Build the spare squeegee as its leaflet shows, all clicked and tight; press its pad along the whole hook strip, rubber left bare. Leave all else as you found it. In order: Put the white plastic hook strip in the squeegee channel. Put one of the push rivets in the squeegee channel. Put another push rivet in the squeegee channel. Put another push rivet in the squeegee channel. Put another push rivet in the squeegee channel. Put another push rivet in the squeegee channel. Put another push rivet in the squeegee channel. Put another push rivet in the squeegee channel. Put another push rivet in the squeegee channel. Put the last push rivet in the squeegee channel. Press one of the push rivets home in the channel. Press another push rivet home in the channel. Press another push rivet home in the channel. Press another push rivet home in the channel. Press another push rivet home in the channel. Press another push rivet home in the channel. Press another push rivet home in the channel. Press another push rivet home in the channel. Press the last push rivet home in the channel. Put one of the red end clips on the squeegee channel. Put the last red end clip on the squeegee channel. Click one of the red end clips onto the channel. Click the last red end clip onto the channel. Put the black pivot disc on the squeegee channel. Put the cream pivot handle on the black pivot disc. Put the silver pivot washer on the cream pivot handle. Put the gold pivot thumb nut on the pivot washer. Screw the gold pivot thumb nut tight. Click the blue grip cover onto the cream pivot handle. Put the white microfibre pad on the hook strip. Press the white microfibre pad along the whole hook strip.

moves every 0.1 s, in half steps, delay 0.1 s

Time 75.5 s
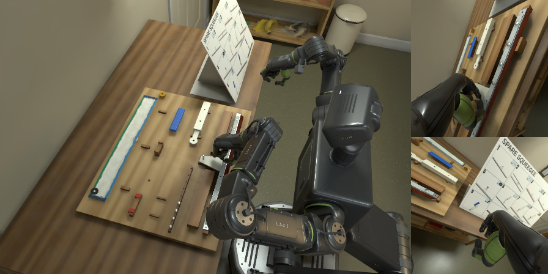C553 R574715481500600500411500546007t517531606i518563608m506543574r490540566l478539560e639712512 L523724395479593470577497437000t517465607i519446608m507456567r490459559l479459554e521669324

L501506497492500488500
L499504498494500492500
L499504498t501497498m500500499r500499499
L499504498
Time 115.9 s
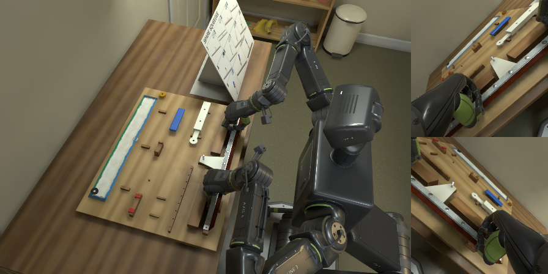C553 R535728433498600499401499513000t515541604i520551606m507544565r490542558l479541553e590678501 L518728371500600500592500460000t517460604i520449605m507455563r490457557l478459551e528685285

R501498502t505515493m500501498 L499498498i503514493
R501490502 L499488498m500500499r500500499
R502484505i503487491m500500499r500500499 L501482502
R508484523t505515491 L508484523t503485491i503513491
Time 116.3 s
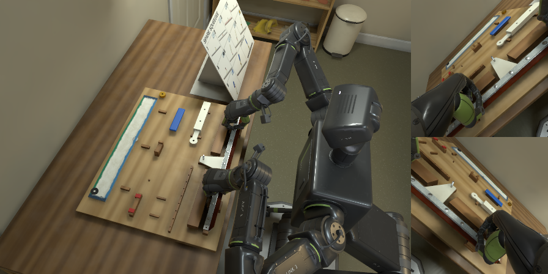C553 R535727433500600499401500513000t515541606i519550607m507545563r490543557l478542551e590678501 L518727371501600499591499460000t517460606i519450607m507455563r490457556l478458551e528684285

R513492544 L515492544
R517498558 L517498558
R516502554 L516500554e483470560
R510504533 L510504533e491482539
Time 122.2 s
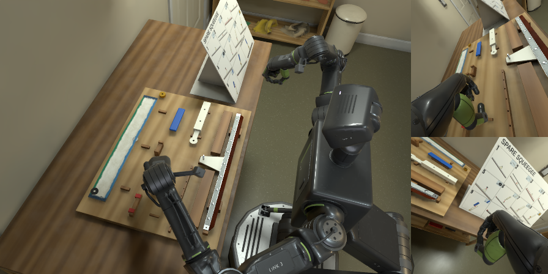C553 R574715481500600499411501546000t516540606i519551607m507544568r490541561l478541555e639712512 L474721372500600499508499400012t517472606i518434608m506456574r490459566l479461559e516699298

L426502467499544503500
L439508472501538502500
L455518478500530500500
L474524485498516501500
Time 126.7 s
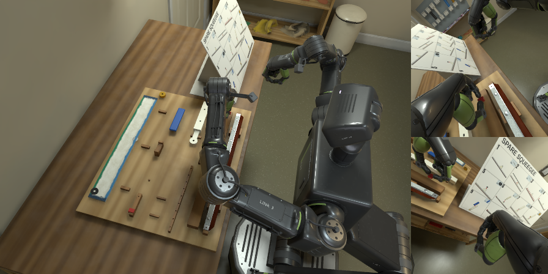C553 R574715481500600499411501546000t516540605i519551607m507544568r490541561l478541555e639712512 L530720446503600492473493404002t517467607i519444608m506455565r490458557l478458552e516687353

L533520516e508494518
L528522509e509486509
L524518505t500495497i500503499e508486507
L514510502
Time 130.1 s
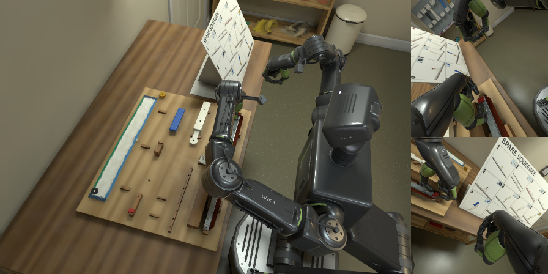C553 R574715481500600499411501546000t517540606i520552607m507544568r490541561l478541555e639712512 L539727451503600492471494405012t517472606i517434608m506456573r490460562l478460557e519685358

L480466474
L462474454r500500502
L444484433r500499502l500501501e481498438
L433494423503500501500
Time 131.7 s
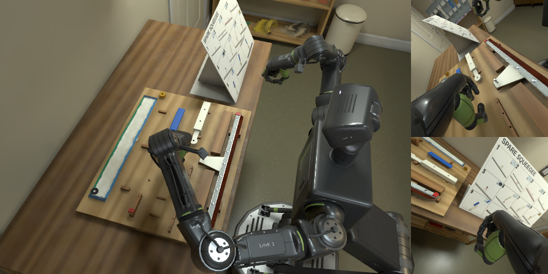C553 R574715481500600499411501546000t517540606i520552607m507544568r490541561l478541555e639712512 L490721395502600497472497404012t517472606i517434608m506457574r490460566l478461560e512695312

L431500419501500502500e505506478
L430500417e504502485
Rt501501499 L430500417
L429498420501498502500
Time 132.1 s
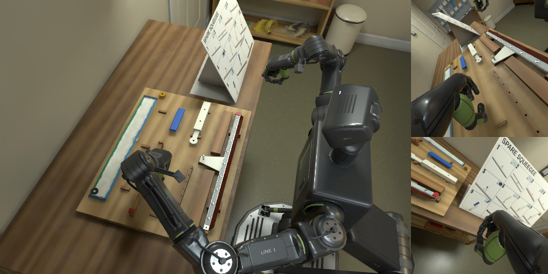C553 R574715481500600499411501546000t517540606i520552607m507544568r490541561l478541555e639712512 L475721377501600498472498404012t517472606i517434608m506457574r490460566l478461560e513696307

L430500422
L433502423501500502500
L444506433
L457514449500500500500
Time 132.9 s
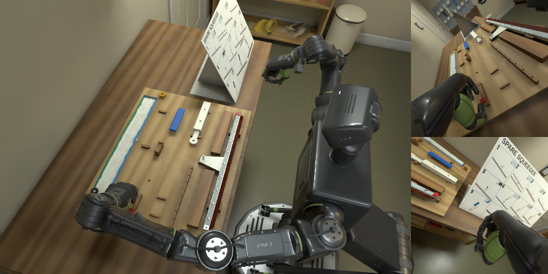C553 R574715481500600499411501546000t517540605i520552607m507544568r490541561l478541555e639712512 L454726353501600499473499404012t517472606i517434608m506457574r490460566l478461560e511698313

hold
L500498500
hold
hold
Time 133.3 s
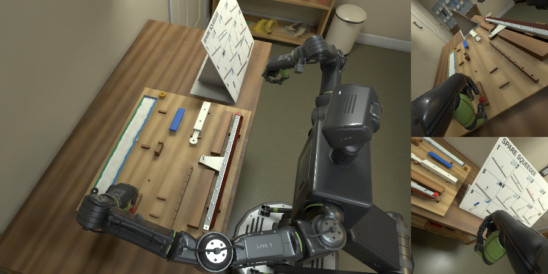C553 R574715481500600499411501546000t517540605i520552607m507544568r490541561l478541555e639712512 L454727353500600499473499404012t517472606i517434608m506457574r490460566l478461560e511698313

Ri500498500 L502502499t501495500i501505500
L502506499501498502500
L502508499t500496500i500505500
Ri500499499 L501506497t500498500i501505500
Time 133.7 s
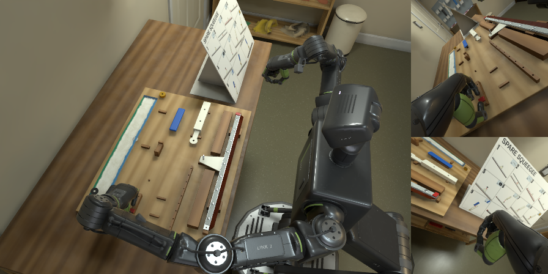C553 R574715481500600499411501546000t517540605i520551608m507544568r490541561l478541555e639712512 L454728353500600499473499404006t518468607i518438608m506457574r490460566l478461560e511699312

Li501505500
Lt500498500i501505500
Lt500497500i500505500
Lt500497500i499500500
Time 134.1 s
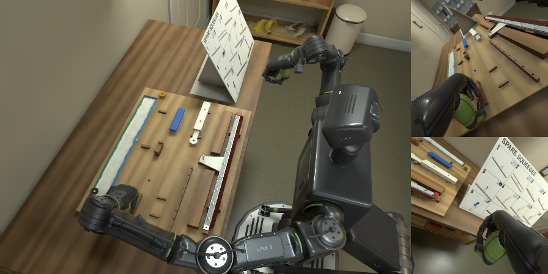C553 R574715481500600499411501546000t517540605i520551607m507544568r490541561l478541555e639712512 L454728353500600499473499404001t518466607i519443608m506457574r490460566l478461560e512699311

Lt500500499i500502499
R498498496 Lt500498497i501504497m500500498r500500498l501499498
R486500489500496500500 L502492499t500498498i501505497m500500497r500500497
R470504476500490500500 L502480499t500496498i501506497m500500497l501500497
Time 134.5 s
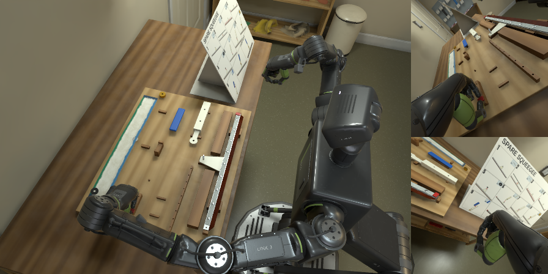C553 R573715480500600499411501546000t517540605i520551607m507544568r490541561l478541555e639712512 L454728353500600499474499404001t518466606i519443608m506456573r490460565l479461559e512699311

R447508460500482500500 L501466497m500500497r500500497l500500497
R429510449501478502500 L507460497m500500497r500500497
R425510446501478502500e449446503 L530466493499500498500m500500497l500500498e516484462
R428510447500478500500e450444501 L555478486497500499500m500500497r499500497l500499498
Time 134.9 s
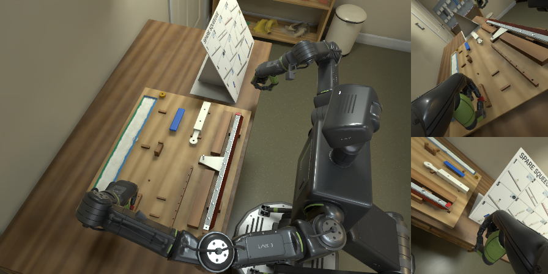C553 R561717472501600499406501533000t517540605i520551607m507544568r490541561l478541555e632705513 L455721353500600499474499404001t517466607i518444608m507456569r491460561l479460556e512696313

R429510444499478503500e444450497 L576488479497500499500
R426512443499476503500 L593492478497500497500m500500497r500499498l500499498
R434516446499480503500 L601496477
R455520452499488503500 L601498477498500496500
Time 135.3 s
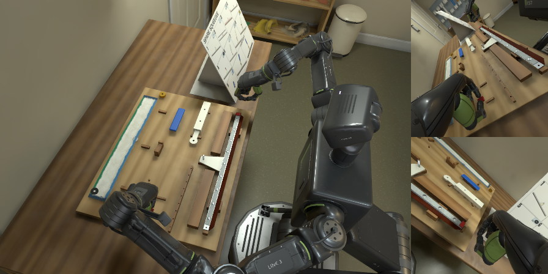C553 R545720460501600500401501517000t517540605i520551607m507544568r490541561l478541555e619694512 L472719349501600496474496404001t517466607i518444608m507456565r490459559l478459553e518697295

R476522460499494503500 L602498478498502495500m500499499r500499499l500499499
R488522468 L604496478496502495500
R495516480 L596498479497500497500e547506444
R500506491 L580502482497500497500e541504455
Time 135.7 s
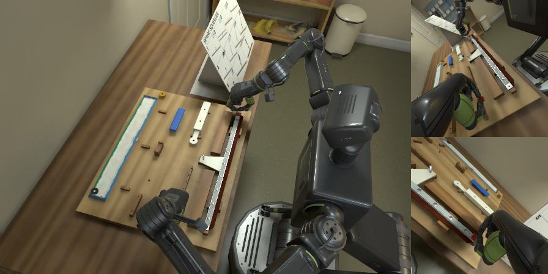C553 R540725452500600499401500513000t517540605i520551607m507544568r490541561l478541555e609689511 L496719344502600493473494404002t517466607i518444608m507455564r490458558l478458552e530700276

R501500497500500500500 L560510486e533508466
L544518491
L532522492
R501500502 L524522494
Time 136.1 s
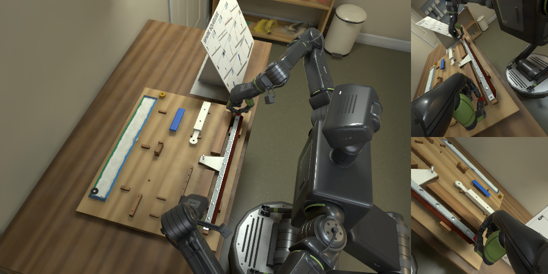C553 R540725451500600499401500513000t517540605i520551607m507544568r490541561l478541555e609689510 L506723341503600492473494404002t517466607i518444608m507455564r490458558l478458552e537703270

L517516494
hold
hold
hold
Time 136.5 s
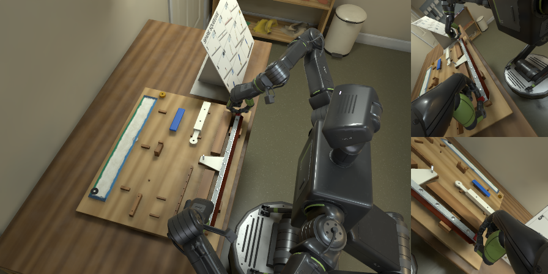C553 R540725451500600499401500513000t517540605i520551607m507544568r490541561l478541555e609689511 L508725341504600493473494404002t517466607i518444608m507455564r490458558l478458552e538704268

hold
L501498502
R501498502
L501498502
L501498502
R501500502
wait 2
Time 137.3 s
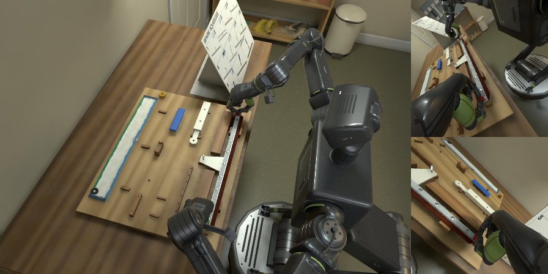C553 R540726452500600499401500513000t517540605i520551607m507544568r490541561l478541555e609689511 L508725341504600493473494404002t517466607i518444608m507455564r490458558l478458552e538704268

L503502501500502500500
L504506500500504500500
L504506500
hold
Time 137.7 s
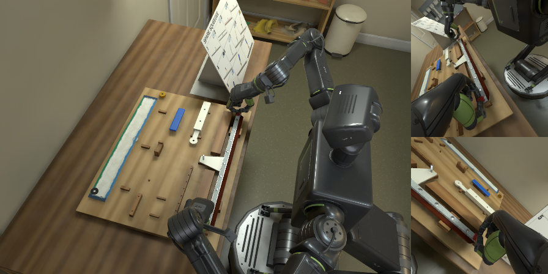C553 R540726452500600499401500513000t517540605i520551607m507544568r490541561l478541555e609689511 L509726341503600492471494405002t517466607i518444608m507455564r490458558l478458552e538704268

hold
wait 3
L502500499
L502502499
L500502500
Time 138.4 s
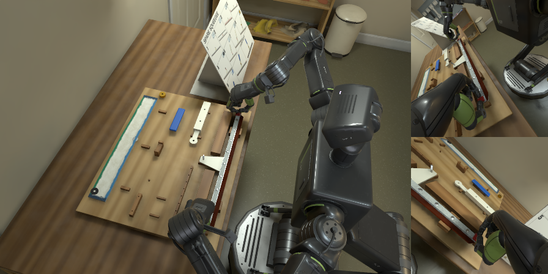C553 R540726452500600499401500513000t517540605i520551607m507544568r490541561l478541555e609689511 L509726341503600492471494405002t517466607i518444608m507455564r490458558l478458552e538704268

L500502500
L500504500
L500504500
L500502500
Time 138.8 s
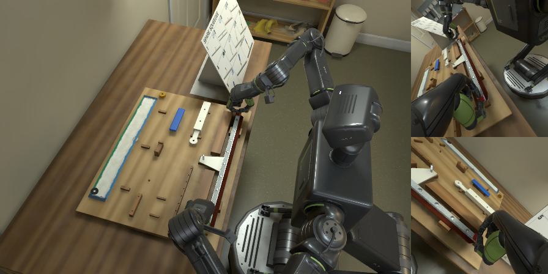C553 R540726452500600499401500513000t517540605i520551607m507544568r490541561l478541555e609689511 L509727341503600492471494405002t517466607i518444608m507455564r490458558l478458552e538704268

hold
hold
Lt500497498i501504498
Lt500499499i500501499
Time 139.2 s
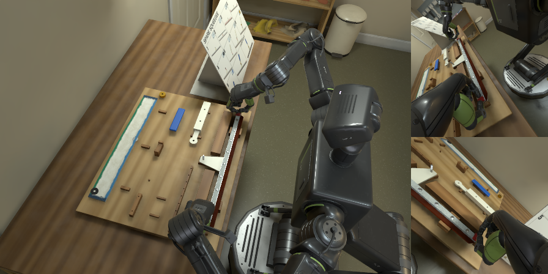C553 R540726452500600499401500513000t517540605i520551607m507544568r490541561l478541555e609689511 L509728341503600492471494405001t517466607i518444608m507455564r490458558l478458552e539705268

Lt500501500i500499500
Lt500504500i499497500
Lt500506500i499495500
Lt500504500i499492499m500501505r500500502l500501501
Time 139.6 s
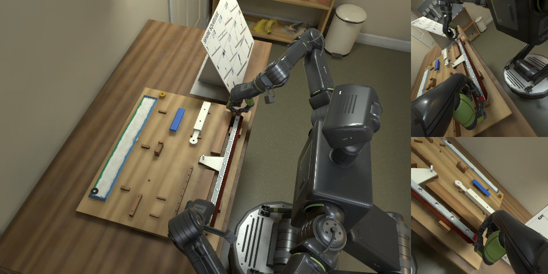C553 R540726452500600499401500513000t517540605i520551607m507544568r490541561l478541555e609689511 L509727341503600492471494405007t517470606i518441608m507455564r490458558l478458552e539705268

Lm500501507l501503503
Lm500501507r500501506l500501503
Li500499500m500500505l500501502
L500492500r500501505l500500502
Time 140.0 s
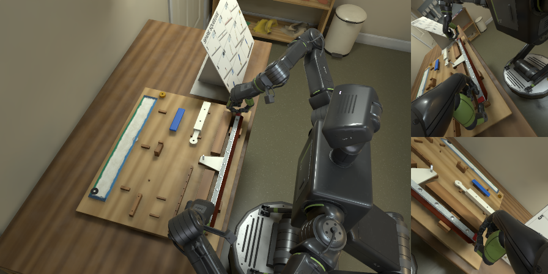C553 R540726452500600499401500513000t517540605i520551607m507544568r490541561l478541555e609689511 L509727341503600492471494405011t517472606i518435607m507457572r490459563l478460555e539705268

L500486500m500500502
L502488499l501500502
L502492499
Ll500500502
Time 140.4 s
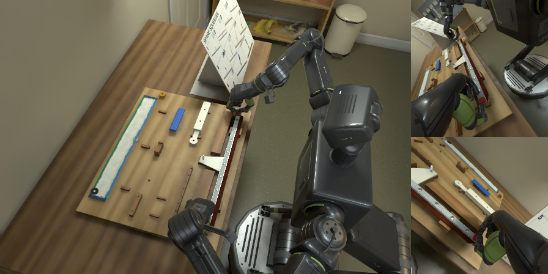C553 R540726452500600499401500513000t517540605i520551607m507544568r490541561l478541555e609689511 L509725341503600492471494405011t517472606i518435607m507457574r490460566l479461557e538704268

Ll500500502
hold
hold
Lt500495500i500505500
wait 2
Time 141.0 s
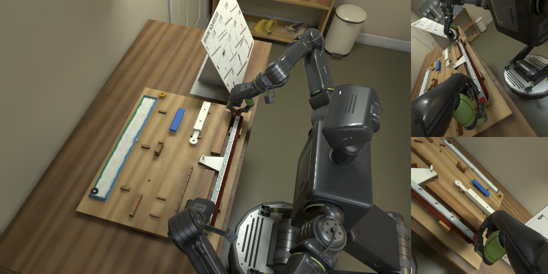C553 R540726452500600499401500513000t517540605i520551607m507544568r490541561l478541555e609689511 L509725341503600492471494405009t517471607i518436607m507457574r490460566l479461559e538704268

Lt500498500i500505500
hold
Lt500498500i500505500
Lt500497500i501505500
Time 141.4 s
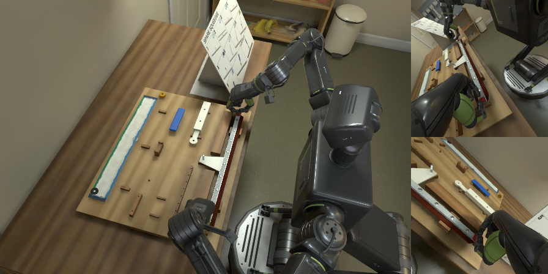C553 R540726452500600499401500513000t517540605i520551607m507544568r490541561l478541555e609689511 L509725341503600492471494405002t517466607i518442608m507457574r490460566l479461559e538704268

Li501505500
Lt500497500i500505500
Lt500497500i500503500
R500502500 L500502500t500497500
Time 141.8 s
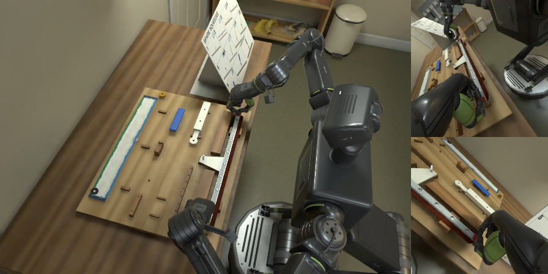C553 R540726452500600499401500513000t517540605i520551607m507544568r490541561l478541555e609689511 L509725341503600492471494405000t517463607i519448608m507457574r490460566l479461559e538704268

R499508498 L500510500t500496500
R501514497 L500516500t500498499
R502516499 L500516500t501496497i501505497
R501514502 L500516500t501496497m500500497r500500497l500500498
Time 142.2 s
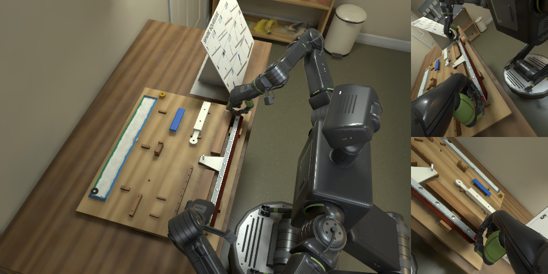C553 R540728451500600499401500513000t517540605i520551607m507544568r490541561l478541555e609690511 L509727341503600493471494405000t517460607i519449608m507457574r490460566l479461559e539705268

R501518502t501507497i501494497 L500520500t502490494i502510494
R501520502t502513494i502489494m500500499r500501499l501500499 L499520498t502485492i503514492m500500497l501500497
Rt503515492i502487492m500501498r500501498l500500498 Li503513492m500500497r500500497
R500514500i502487493m500500497r500501497 L499514498m500500497l501499498
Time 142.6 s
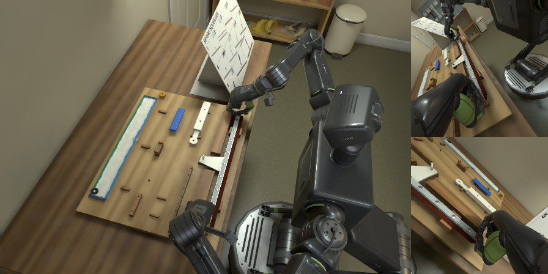C553 R540728451499600499401499513000t517540604i520551605m507544567r490542560l479541554e609690511 L509728341503600493471495404000t517460605i520450606m507457571r491460563l479461557e539705268

R501506502t503515493m500500497l500501498 L499506498m500500497r499500497l500500498
R501496502m500501497r500501498e503490497 L499496498m500500497r499500497l500500498
R501482502r500501498l500501498 L499482498m500500497l500500498
R501478502t504515491i503487491 L500476500m500500497r500499497l500499498
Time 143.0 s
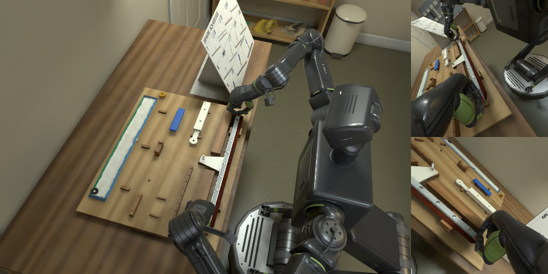C553 R540728451500600499401500513000t516541606i519550607m507544564r490542558l478541552e609690511 L509728341504600493471494405000t517459606i519449607m507457567r490460560l479460554e538705268

R501484502 Lm500500497l500499498
L500494500m500499498
Lr500499499l500499499
Lm500499499l500499499
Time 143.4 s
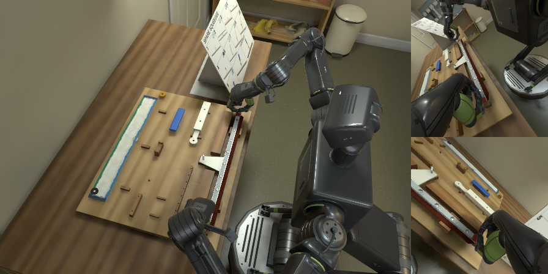C553 R540725452500600499401500513000t516541606i519550607m507545563r490543556l478542551e609688510 L509725341503600492471494405000t517459606i519450607m507456563r490459557l478459552e538704268

L501488502t502488492i502511492m500499500r500499500
Rt503511493i502490493m500501498r500501498l500501498 L501472502t501498498i500499497m500500502r500501502l500500502
Rt502505497i501495497m500501497 L487464506500494500500t500512501i498485501m499501506r500501505l501502504
Rt501500499i500499499r500501498 L464468512500482500500t499515500i497481501m499503509r500501508l501502505e484478518
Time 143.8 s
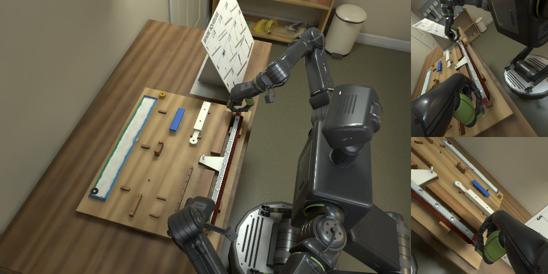C553 R540725452500600499401500513000t516541606i519550607m507545562r490543556l478542550e609688510 L509722341503600493471494405000t517459606i520449607m507455563r490458557l478458552e537703269

Ri500500499m500499502r500499501l501499502 L437480521501470502500t500515502i498483502m500501505r500501507l500501503
Rm500498505r500498503l501498503 L415494529501460502500t500509501i499492500m500500506r500500504
Rt501501499m500498506r500498504l501498504 L403504533501456502500t500504500r500500502l500500502
Rr500499504l501499503 L399506534502454504500
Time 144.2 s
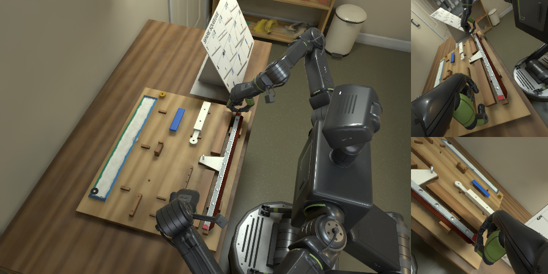C553 R540725452500600499401500513000t516540606i519551607m507545563r490543556l478542551e609688510 L496718345504600494491494401016t517475607i517430608m506457572r490460565l478460556e532700274

Rm499500503 L399506534500452504500i500501500e472486536
Rl501500502 L399506534500452504500l500500502
Rl500500501 L399504534501452506500
L399504534502452505500
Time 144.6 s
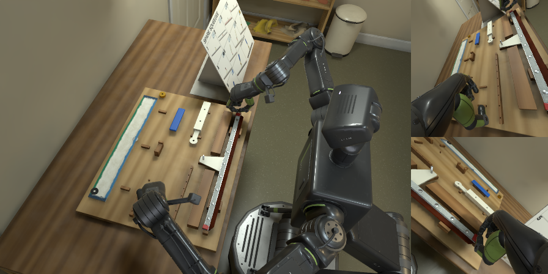C553 R540725452500600499401500513000t517540605i519551607m506544567r490542560l479540554e609688510 L475719352505600495525494403018t517476606i517430608m506457575r490460566l478460558e525697283

L399504534502454505500l501501500
L399506534502454504500e471482563
Rr500500501 L401506533500452504500
L401504533501452506500
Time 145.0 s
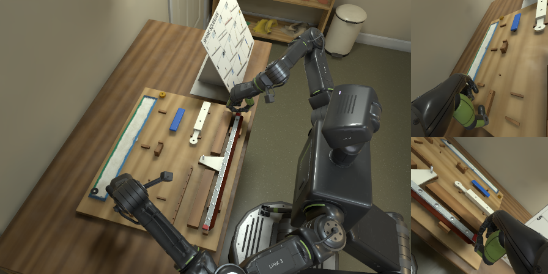C553 R540725452500600499401500513000t517540605i519552607m506544568r490542560l478540554e609688510 L450721360504600498560496420018t517476606i517430608m506457575r490460566l479461559e517693300

L404508534501454506500
Rt501502500 L411512531500456504500
L426518525500466504500
L445530518502480504500
